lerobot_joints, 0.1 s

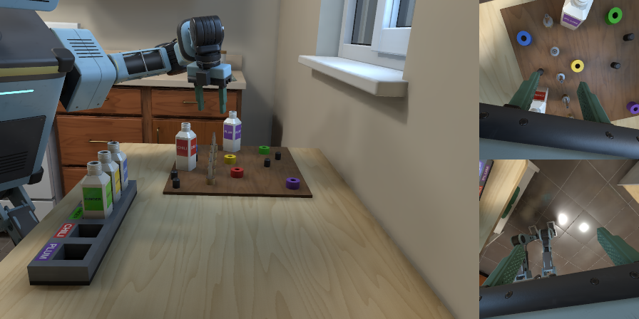R joints 153 62 -78 124 -56 112 -110, 358 -279 1041, 0 0 -100, 0 -100 0, 110. L joints -7 96 62 119 96 -115 -44, 377 476 951, -6 20 -98, 97 23 -1, 58. Torso joints 294. Base. Camera 1062 -317 1153, -56 76 -32, 80 60 4
{"right_j1.pos": 152.6, "right_j2.pos": 62.3, "right_j3.pos": -77.9, "right_j4.pos": 124.0, "right_j5.pos": -56.2, "right_j6.pos": 111.7, "right_j7.pos": -110.1, "right_grip.pos": 100, "left_j1.pos": -7.1, "left_j2.pos": 95.8, "left_j3.pos": 62.1, "left_j4.pos": 118.7, "left_j5.pos": 96.0, "left_j6.pos": -114.9, "left_j7.pos": -44.2, "left_grip.pos": 53, "t1.pos": 293.9, "forward.pos": 0.0, "left.pos": 0.0, "turn_left.pos": 0.0}

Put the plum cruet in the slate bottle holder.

{"right_j1.pos": 152.5, "right_j2.pos": 62.3, "right_j3.pos": -77.9, "right_j4.pos": 124.1, "right_j5.pos": -56.3, "right_j6.pos": 111.6, "right_j7.pos": -110.1, "right_grip.pos": 100, "left_j1.pos": 7.2, "left_j2.pos": 95.0, "left_j3.pos": 47.2, "left_j4.pos": 118.2, "left_j5.pos": 93.9, "left_j6.pos": -115.0, "left_j7.pos": -47.9, "left_grip.pos": 53, "t1.pos": 294.4, "forward.pos": 0.0, "left.pos": 0.0, "turn_left.pos": 0.0}
